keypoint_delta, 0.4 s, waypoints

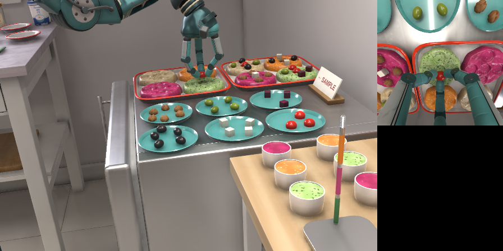R 9 331 1092, 0 100 0, -91 0 40, 16, tips 0 -15 152, 15 9 152, -14 8 152. Base. Camera 1235, -3 41 91, 100 8 0

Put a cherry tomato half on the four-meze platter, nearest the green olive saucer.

R501516498493499503506500498t500503499i497498499m503498498 B500500500
